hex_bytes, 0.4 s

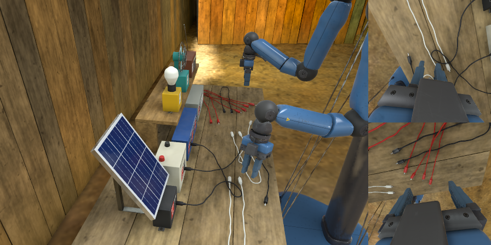R 342 615 1482, 0 100 0, 17 0 99, 94. L 225 664 771, -17 97 -19, -75 0 66, 28. Base. Camera 769, 0 51 86, 100 1 0

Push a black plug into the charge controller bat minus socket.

8008008008008008000006B64CE93590E7F3422B32800800800
